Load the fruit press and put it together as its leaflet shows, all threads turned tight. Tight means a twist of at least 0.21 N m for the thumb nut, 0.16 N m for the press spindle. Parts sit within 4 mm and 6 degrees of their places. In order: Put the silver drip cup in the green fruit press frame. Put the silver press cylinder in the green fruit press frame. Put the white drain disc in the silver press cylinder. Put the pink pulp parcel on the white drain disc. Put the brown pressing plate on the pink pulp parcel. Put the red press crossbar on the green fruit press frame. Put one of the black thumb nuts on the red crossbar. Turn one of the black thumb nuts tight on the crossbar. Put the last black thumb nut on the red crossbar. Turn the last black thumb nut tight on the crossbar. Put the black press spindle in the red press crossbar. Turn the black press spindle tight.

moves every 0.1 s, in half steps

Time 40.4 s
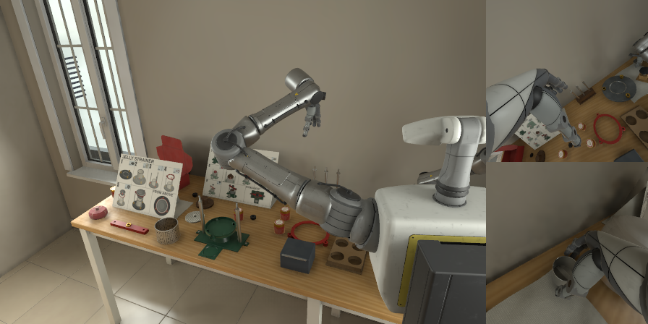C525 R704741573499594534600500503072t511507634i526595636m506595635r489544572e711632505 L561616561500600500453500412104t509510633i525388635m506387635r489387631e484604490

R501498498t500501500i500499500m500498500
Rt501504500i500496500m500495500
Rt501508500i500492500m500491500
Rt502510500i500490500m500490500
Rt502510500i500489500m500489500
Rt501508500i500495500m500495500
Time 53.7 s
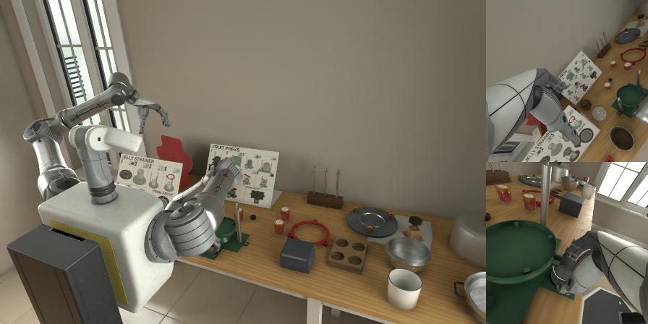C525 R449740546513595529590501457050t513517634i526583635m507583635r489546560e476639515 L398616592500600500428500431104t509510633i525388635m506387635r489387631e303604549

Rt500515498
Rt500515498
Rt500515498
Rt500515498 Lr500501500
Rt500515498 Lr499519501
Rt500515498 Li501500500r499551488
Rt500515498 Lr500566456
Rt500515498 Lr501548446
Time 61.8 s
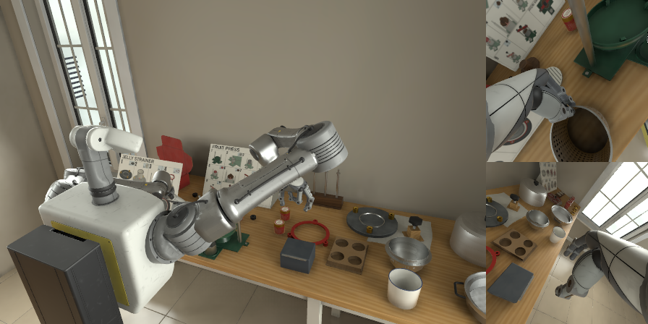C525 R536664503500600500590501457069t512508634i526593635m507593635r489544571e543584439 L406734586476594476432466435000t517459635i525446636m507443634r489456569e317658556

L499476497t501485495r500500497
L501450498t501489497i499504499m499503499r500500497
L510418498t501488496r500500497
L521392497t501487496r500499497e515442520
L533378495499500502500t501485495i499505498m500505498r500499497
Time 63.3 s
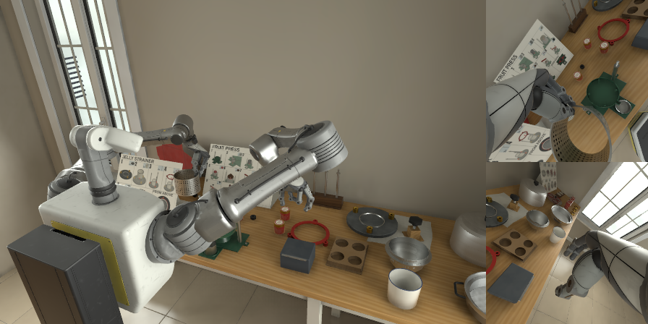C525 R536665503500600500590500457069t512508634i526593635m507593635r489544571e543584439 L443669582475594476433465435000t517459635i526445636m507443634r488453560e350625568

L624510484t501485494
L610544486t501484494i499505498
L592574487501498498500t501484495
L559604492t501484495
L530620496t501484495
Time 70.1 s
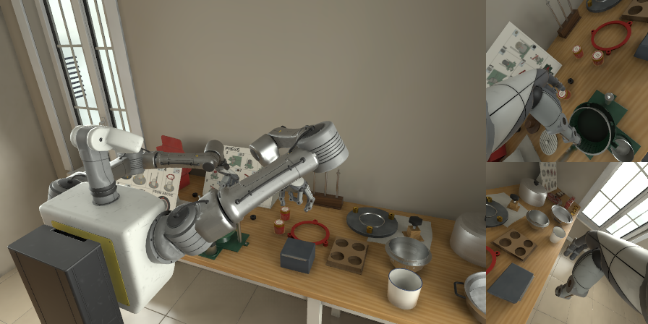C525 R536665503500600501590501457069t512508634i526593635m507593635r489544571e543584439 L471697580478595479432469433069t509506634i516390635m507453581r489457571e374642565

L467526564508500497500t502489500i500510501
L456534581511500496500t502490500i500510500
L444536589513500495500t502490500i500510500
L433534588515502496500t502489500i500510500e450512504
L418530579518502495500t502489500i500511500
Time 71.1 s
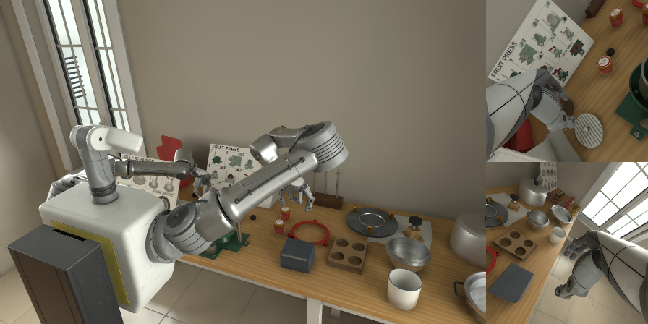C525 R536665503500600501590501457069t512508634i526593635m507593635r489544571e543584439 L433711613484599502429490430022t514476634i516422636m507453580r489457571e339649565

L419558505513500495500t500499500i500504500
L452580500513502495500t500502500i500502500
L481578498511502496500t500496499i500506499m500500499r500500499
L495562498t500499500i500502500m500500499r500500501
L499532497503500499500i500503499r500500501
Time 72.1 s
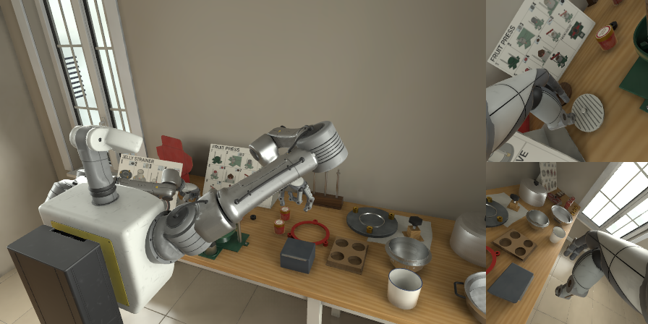C525 R536665503500600501590501457069t512508634i526593635m507593635r489544571e543584439 L421729615488598513429500430015t515471634i516427635m507453580r489457571e328661559

L501498498
Lt500501500
L501496498
hold
hold
hold
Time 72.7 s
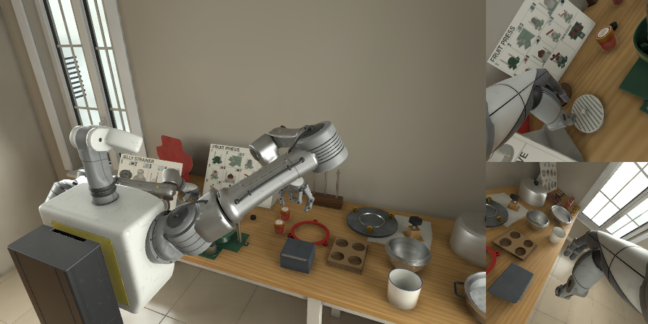C525 R536665503500600500590501457069t512508634i526593635m507593635r489544571e543584439 L422729615488598513429500430016t515472634i516426635m507453580r489457571e328661559

L499508497
L501520498
L500538500
L499550502
L499550497e516526494
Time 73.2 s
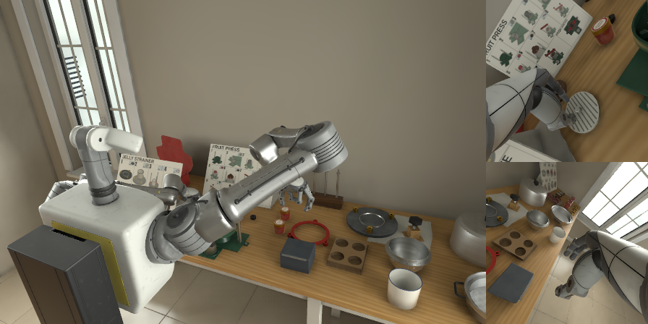C525 R536665503500600501590501457069t512508634i526593635m507593635r489544571e543584439 L422738615488598512429500430016t515472634i516426635m507453580r489457571e330665558

L499540497
L498530499
L497526497
L496514498
L499504497
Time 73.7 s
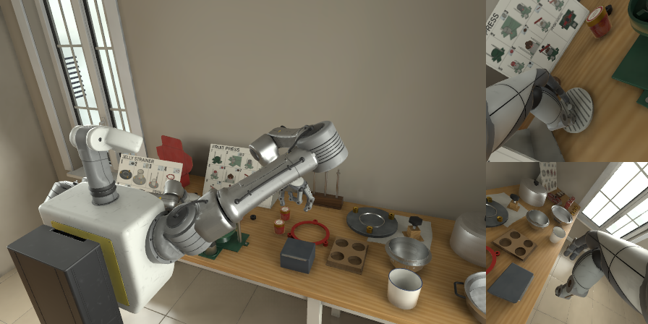C525 R536665503500600501590501457069t512508634i526593635m507593635r489544571e543584439 L422744615488598513429500430016t515472634i516427635m507453580r489457571e331669556

hold
Lt500499500i500501500
Lt501496500i501504500
hold
Li501505500
Lt500497501i500505500
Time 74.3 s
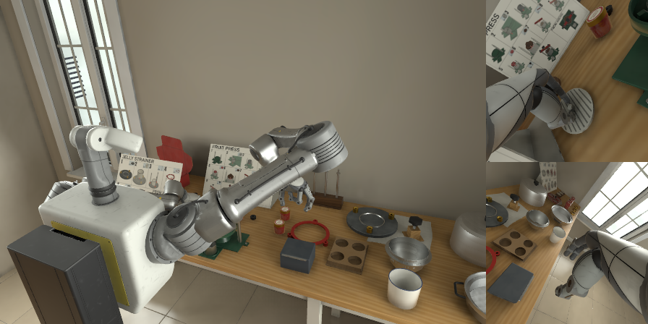C525 R536665503500600501590501457069t512508634i526593635m507593635r489544571e543584439 L422744615488598513429501430011t515469634i516430635m507453580r489457571e331669556

Li500505500
Lt500497500i500505500
Lt501495500i501506500
Lt501494500i501505500
Li501506500
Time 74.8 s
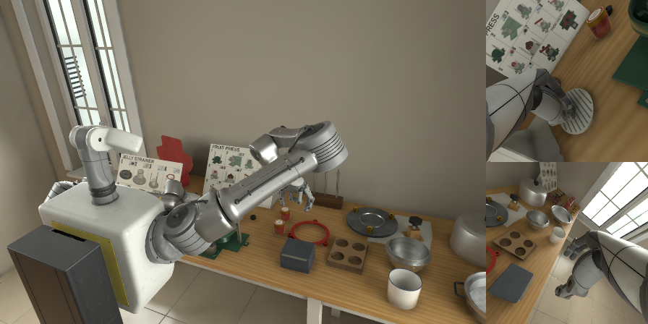C525 R536665503500600501590501457069t512508634i526593635m507593635r489544571e543584439 L422743615488598513429501430004t516464635i517435636m507453580r489457571e331669556

Lt500500499i501507500
hold
Lt501493498i501506498m500500499r500500499
Lt501489498i501508497m500500496r500500497
Lt501489498i501507497
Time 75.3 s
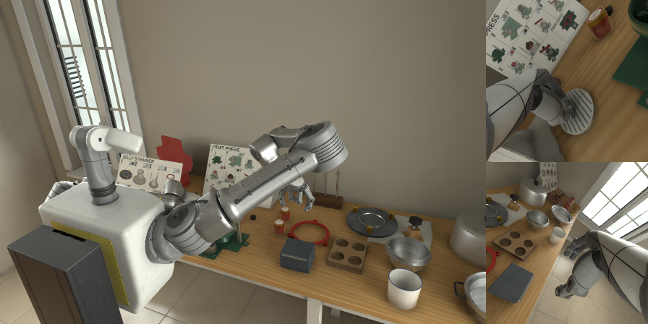C525 R536665503500600501590501457069t512508634i526593635m507593635r489544571e543584439 L422743615488598513429501430002t516463635i517438636m507453578r489456570e331669556

Lt501490498m500500496r500500497
Lt501491498i501508497m500500497r500500497
Lt501491498m500500497r500500497
Lt501491498m500500497r500500497
L496502498
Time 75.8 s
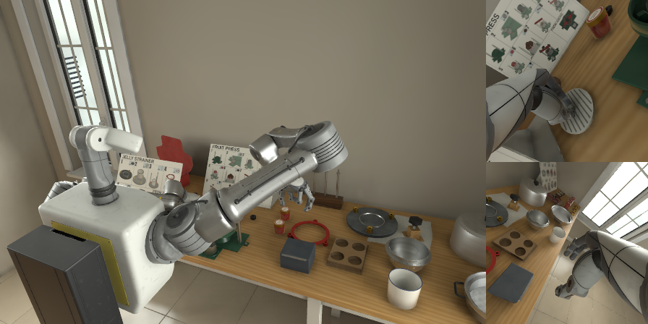C525 R536665503500600501590501457069t512508634i526593635m507593635r489544571e543584439 L422743615488598513429501430001t516463635i517438636m507453573r489456565e331669556

L496484498t501491497m500500497r500499497
L499460497
L505424494
L509398484t501492498m500499498r500499499
L515384476e497436521
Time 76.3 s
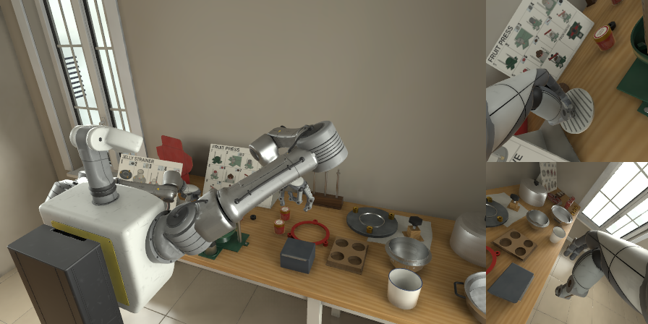C525 R536665503500600500590500457069t512508634i526593635m507593635r489544571e543584439 L423728613488598513429501430002t516463634i517437636m507452570r489455562e329663558

L522380471e503432521
L525378470e512434521
L525376470e513434519
L527378466
L531382461
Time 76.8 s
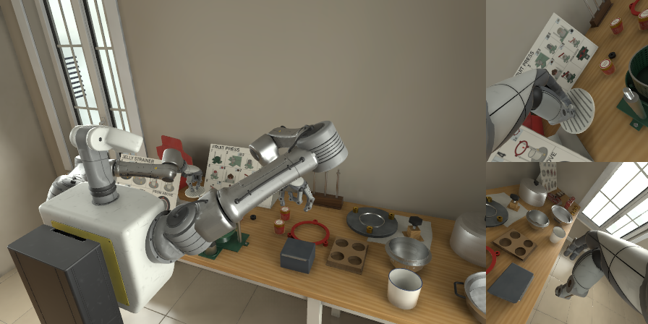C525 R536665503500600500590500457069t512508634i526593635m507593635r489544571e543584439 L430698605488598513429501430002t516463635i517437636m507451570r489455562e329646563

L541390448
L551404435
L562426421
L571448411e577476515
L576474405e585490512
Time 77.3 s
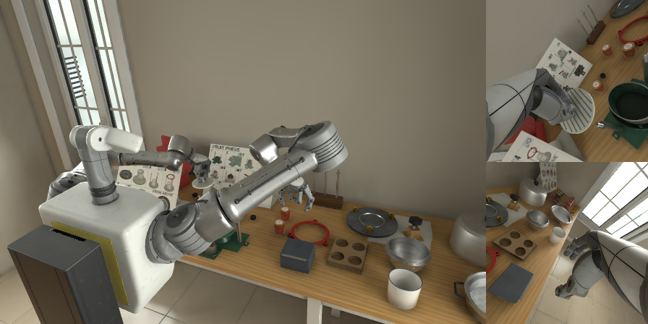C525 R536665503500600500590500457069t512508634i526593635m507593635r489544571e543584439 L443680590488598513429501430002t516463635i517437636m507451570r489455562e341637566

L577498403e593508507
L568532412e585530501
L558562425e572546496
L535590452e548558491
L516600474t500492498
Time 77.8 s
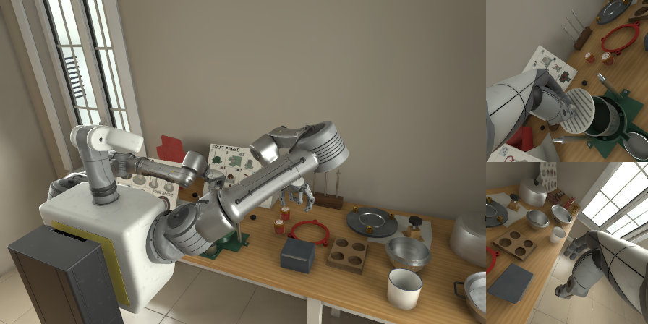C525 R537665503500600501590501457069t512508634i526593635m507593635r489544571e543584439 L460693570487598513429500430002t516463635i517437636m507451570r489455562e360644567

L502588490t500492498
L497564497t500492498
L496534498t500492498
Lt500492498
Lt500492498
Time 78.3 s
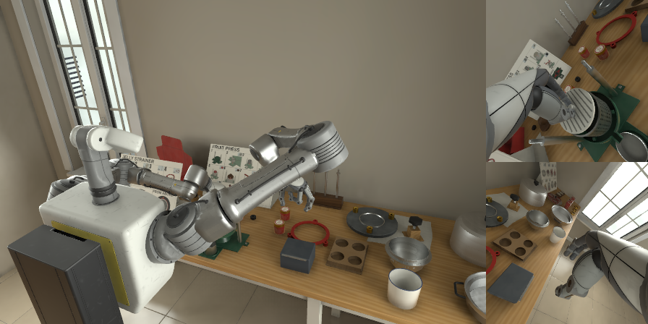C525 R536665503500600501590501457069t512508634i526593635m507593635r489544571e543584439 L460705569487598513429500430002t516463635i517437636m507451570r489455562e360654565

Lt500492497
Lt500492497
Lt500492498i502509497
L496498500500498500500t500492498
Lt500492498
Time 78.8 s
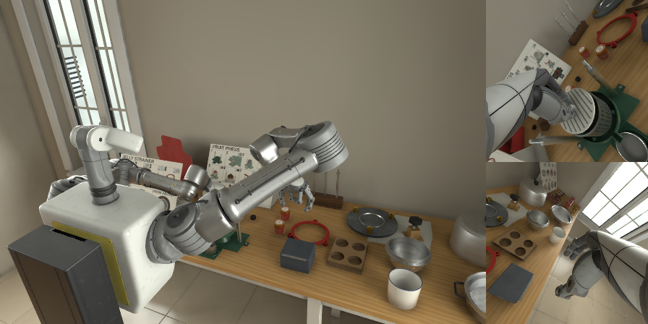C525 R536665503500600501590501457069t512508634i526593635m507593635r489544571e543584439 L460705569487598513429500430002t516463635i518438636m507451570r489455562e360654565

Lt500491497
L496498498t500491497
Lt500491498
Lt500492498
L497504501t500492498
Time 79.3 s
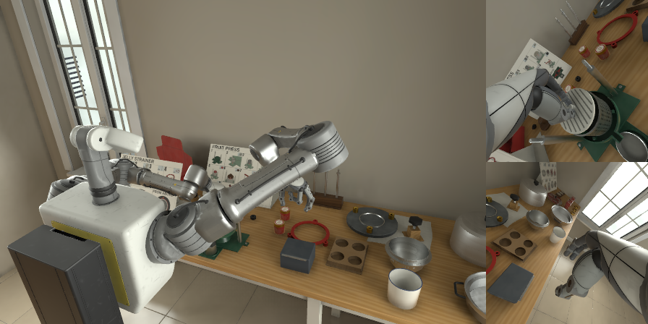C525 R536665503500600501590501457069t512508634i526593635m507593635r489544571e543584439 L459705569487598513429500429002t516463635i518438636m507451570r489455562e360654565

L497514503t501491497
L497524503t501491497
L497526501t501492498
L498532499
L498540499
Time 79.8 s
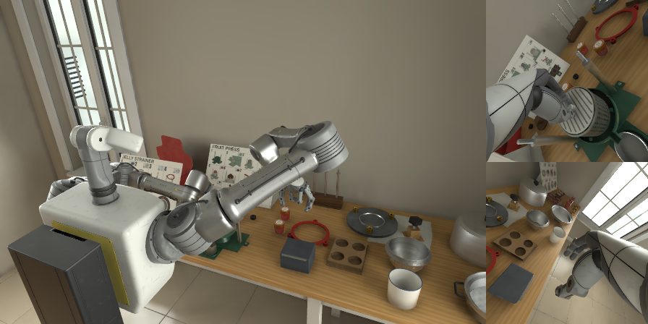C525 R536665503500600501590501457069t512508634i526593635m507593635r489544571e543584439 L459712570487598512429500429002t516463635i518438636m507451570r489455562e360658564

L498552499e500528491
L496560498e501530489
L496556498
L497548497
L499534497
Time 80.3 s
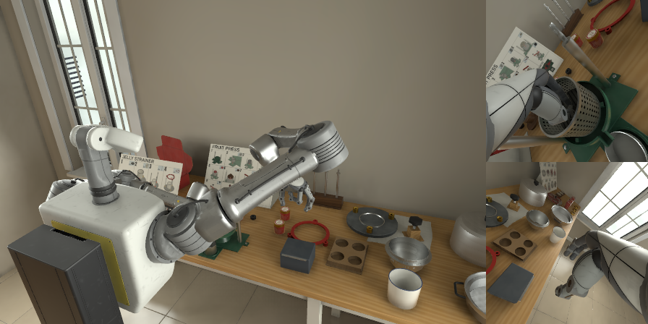C525 R536665503500600501590501457069t512508634i526593635m507593635r489544571e543584439 L459726570487598512429500429002t516463635i518438636m507451570r489455562e360665561

L498524499
L496516498
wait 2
Lt501494498i501506498
Lt500498499i500502499
Lt500501500i500499500
hold
Lt500501500i500499500
Lt500501500i500499500
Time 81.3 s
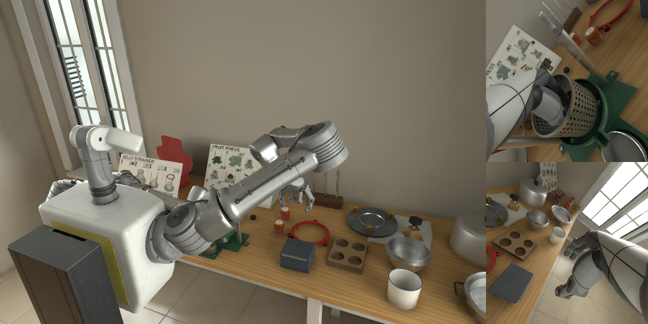C525 R536665503500600501590501457069t512508634i526593635m507593635r489544571e543584439 L459728570487598513429500429005t516465635i518436636m507451570r489455562e360668560

Lt500503500i500497500
Lt499504500i499493500m500500502r500501503
Lt499503500i498493500r500501505
L497500501t500501500i498493500m500502505r500501506
L497496501m500501504r500501506
L498476499
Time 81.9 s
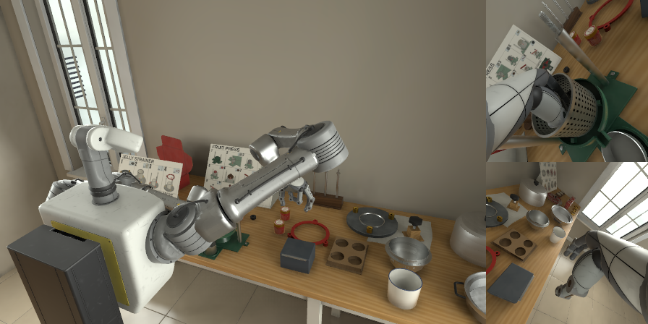C525 R536665503500600501590501457069t512508634i526593635m507593635r489544571e543584439 L459728570487598512429500429011t515468635i516429635m507453574r489456568e360668560

L498452499i500501500m500500502
L498432499i500503500m500500502r500500501e501458516
L498426499m500500502r500500501
L498424499m500500502
L498420499m500500502
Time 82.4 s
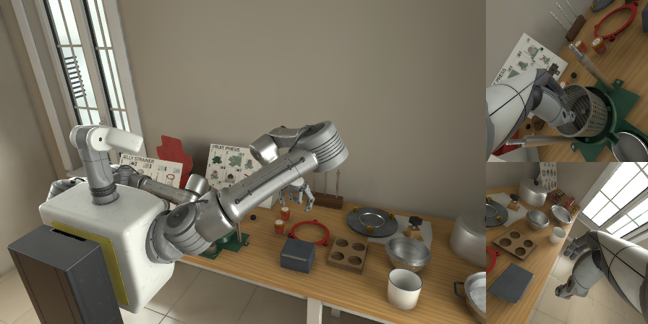C525 R536665503500600501590501457069t512508634i526593635m507593635r489544571e543584439 L459715570488598513429500429010t515468635i516430635m507453576r489457571e359659563

L498406499m500500502e504444515
L498396499m499500502e506434516
L496404498m499500502
L496424498
L498456499
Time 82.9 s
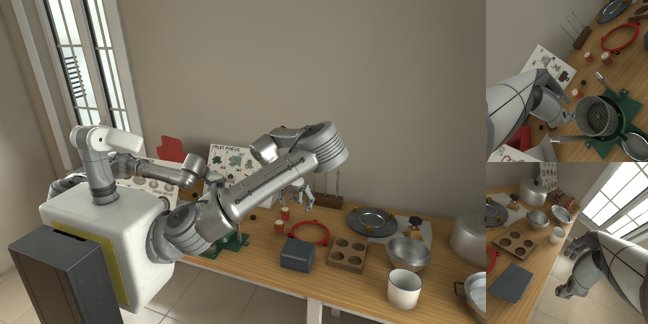C525 R536665503500600500590501457069t512508634i526593635m507593635r489544571e543584439 L459691570488598513429500429010t515468635i516431635m506453580r489457571e360645566

hold
hold
hold
Lt500501500i500498500m500500501
Lt498510501i500488502m500499512
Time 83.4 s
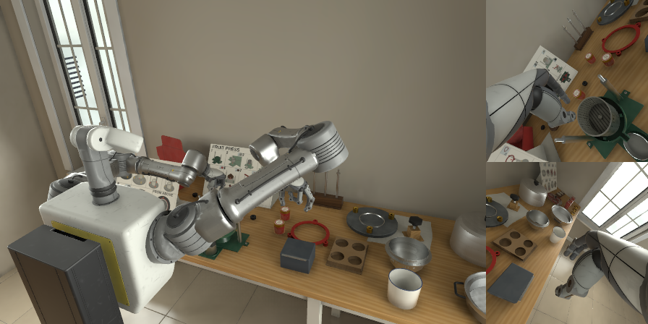C525 R536665503500600500590501457069t512508634i526593635m507593635r489544571e543584439 L459689570487598513429500429011t515468635i516430636m506453580r489457571e360644567

Lt496525502i503473503m499487535
Lt494536500i507464500m498456551
Lt495533497i507471497m498444542
Li507483496m502450520
Lm502471503
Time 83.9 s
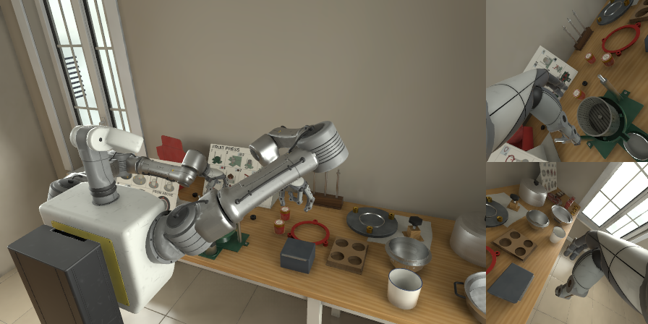C525 R536665503500600501590501457069t512508634i526593635m507593635r489544571e543584439 L459689570487598513429500429096t509508634i524391635m505401636r489457571e360644567

Lm502487499
hold
Lm500498500
L478502505t501495501i500507501m500505501
L443508518499500497500t501491501i500510501m500509501
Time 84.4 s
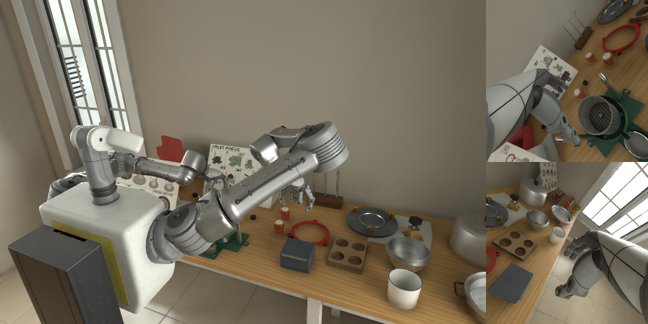C525 R537665503499600501590501457069t512508634i526593635m507593635r489544571e543584439 L457689571487598513429500429100t509508634i526392635m507390635r489457571e359644567

L410514529t502489501i500512501m500512500e402504497
L390518538500500496500t502489500i500511500m500511500e383500491
L385520540500500496500t502490500i500511500m500511500
L382522541498500495500t502490500i500511500m500511500
L382522541t502490500i500511500m500511500
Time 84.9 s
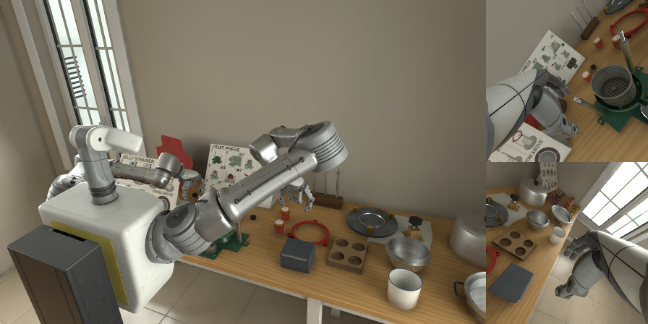C525 R536665503500600501590501457069t512508634i526593635m507593635r489544571e543584439 L430694581492599512429503430066t512491634i526410636m507408636r489457571e329645563

L382522541499500497500t502490500i500511500m500511500
L384522542500500496500t502490500i500505500m500505500e387476453
L382522541500500496500t500497500i500504500m500505500
L382520541500500496500t500497500m500504500
L382520541500500496500t500501500m500502500
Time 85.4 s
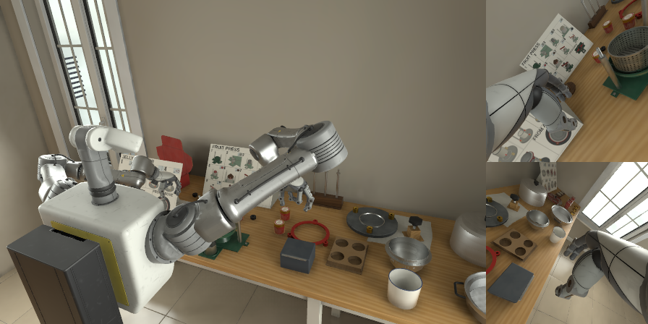C525 R536664503500600501590501457069t512508634i526593635m507593635r489544571e543584439 L400700592495599512429505430047t513482634i526419636m507418636r489457571e300639550

L382520541500500496500t500494499i499504499m500503499r500500498
L383522539498500495500t500498500i500501500m500501500r499500500
L382522541t500497500i500502500m500502500r500500499
L384520542500500496500t500501500i500498500m500499500r500500501
L385520540500500496500i500499500
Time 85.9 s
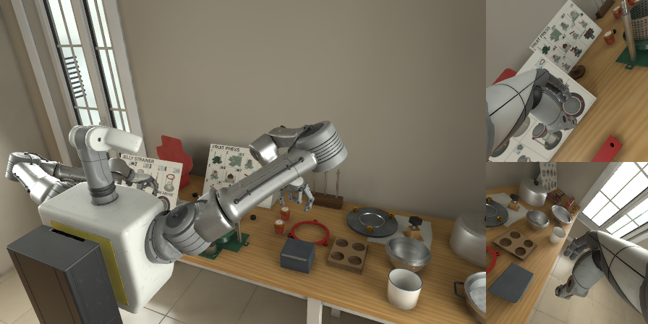C525 R536664503500600501590501457069t512508634i526593635m507593635r489544571e543584439 L370706603499599511429507430043t514479634i526420635m507420635r489457571e283629535

L383522539500500496500m500499500
L383522539500500496500e483464475
L385520540
L393516537499498497500
L409516531499498497500
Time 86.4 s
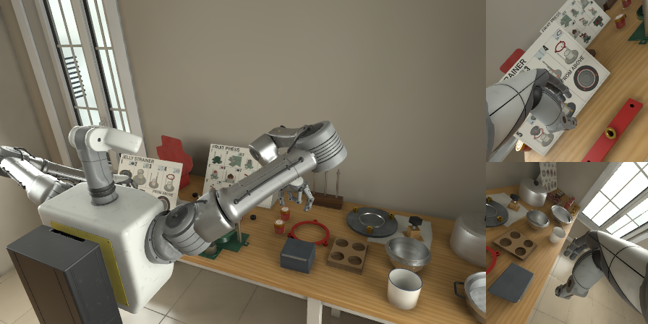C525 R536664503500600500590500457069t512508634i526593635m507593635r489544571e543584439 L341712613503599510429509430044t514480634i526419635m507419635r489457571e278620528

L419512529
L421512528501500498500e505494504
L420512527e500516504
L419516524498500499500e497532503
L410516529498500499500
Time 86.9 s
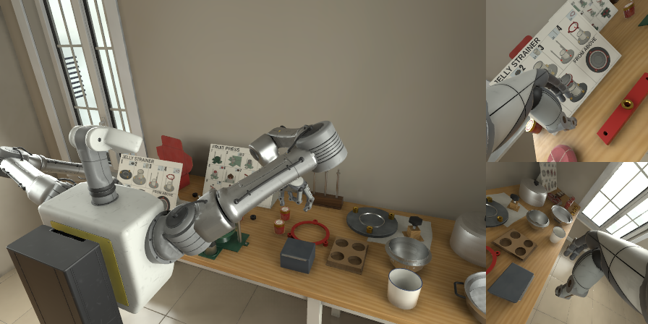C525 R536664503500600501590500457069t512508634i526593635m507593635r489544571e543584440 L321716621506599510430511430044t514480634i526419635m507419635r489457571e278620528

L397516534499502497500
L388518539500502496500
L388520539500500496500
L393518537499500497500
L404516533499500497500
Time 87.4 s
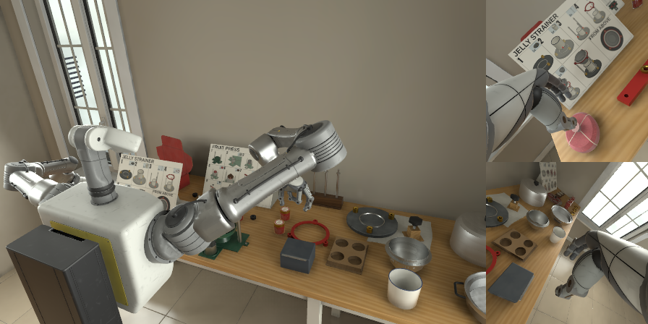C525 R536664503500600501590500457069t512508634i526593635m507593635r489544571e543584440 L293721631510599509429514431044t514480634i526419635m507419635r489457571e280637531

L435510521
L473504507
L494496499e510498511
hold
hold
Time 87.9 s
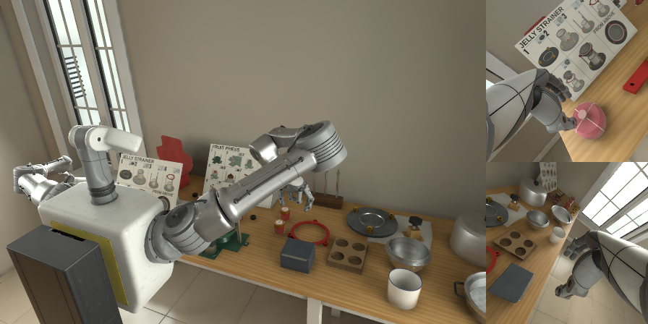C525 R536664503500600501590500457069t512508634i526593635m507593635r489544571e543584439 L287722633510599509430514430044t514480634i526419635m507419635r489457571e284643536

L504506495
L507518494
L509534495
L507546494
L505546494502500501500
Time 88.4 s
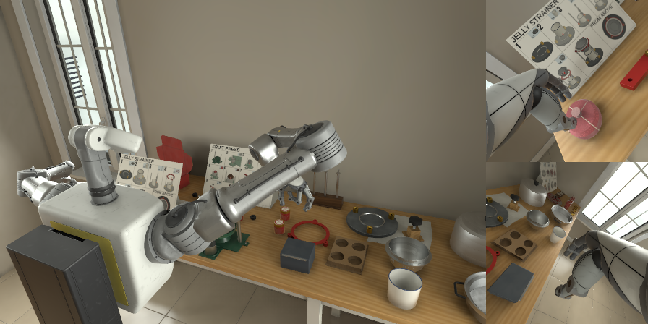C525 R536664503500600500590500457069t512508634i526593635m507593635r489544571e543584440 L288730632510599509430514430044t514480634i526419635m507419635r489457571e285647537

L502538496
L502528496
L502524496
L502512496
Lt500499501i500502500m500502500
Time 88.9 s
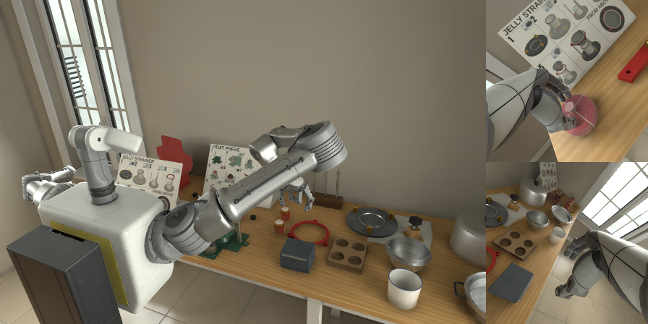C525 R536664503500600501590501457069t512508634i526593635m507593635r489544571e543584440 L288736632509599510430514430043t514479633i526419635m507419635r489457571e288652538

Lt501496501i500505500m500505500
Lt501493501i500508500m500508500
Lt502490500i500510500m500510500
Lt502488500i500511500m500511500
Lt502487500i500512500m500512500
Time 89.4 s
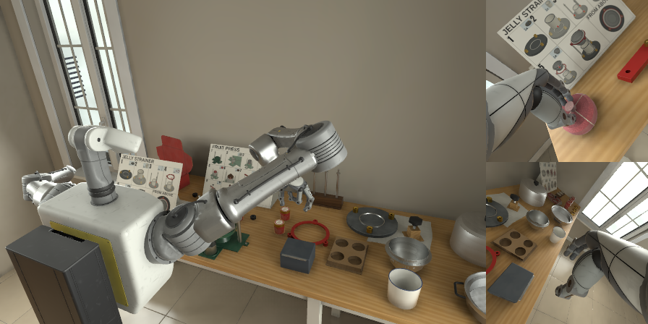C525 R536664503500600501590500457069t512508634i526593635m507593635r489544571e543584440 L288736632509599510430513430022t515470635i526432636m507432636r489457571e288652538

Lt502488500i500503500m500505500
Lt501495500i500499500m500505500
Lt500495498i499504498m500502498
L503506497t501490496i498510497m500506497r500500497
Lt501484494i498513496m500508495
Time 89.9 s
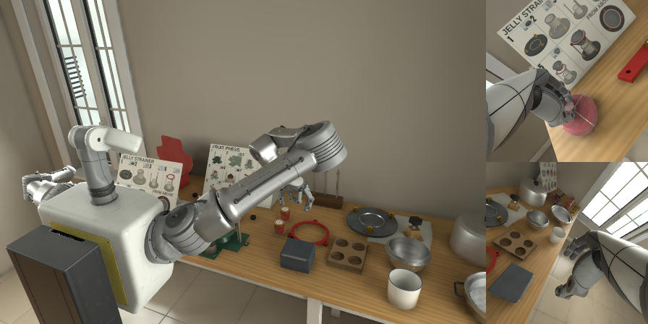C525 R536664503500600500590500457069t512508634i526593635m507593635r489544571e543584440 L288736632509599510430514430015t516466634i526434636m507436635r489457570e288653538

Lt501483495r500500497
Lt501483495i498510497r500500497
Lt501483495i498510497m499507497r500500497
Lt501483495r500500497
Lt501484495r500499497
Lt501484495r500499497
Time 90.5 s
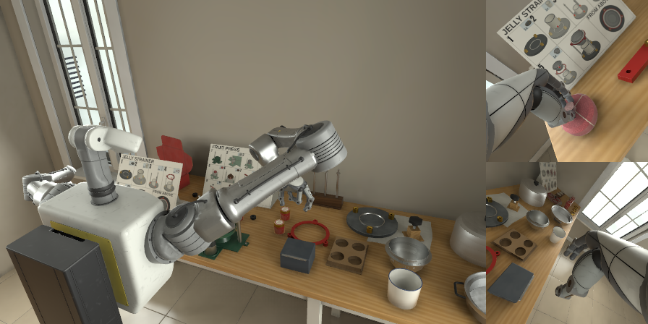C525 R536664503500600500590500457069t512508634i526593635m507593635r489544571e543584440 L288736632509599510430514430014t516466634i526434636m506437635r489456565e288653538

L503500497t501484495r500499497
L503482497t501484495r500499497
L509458495t501484495
L527430488t501484495m500506498r500499499
L553416476500502500500t501483495r500498499e459412470
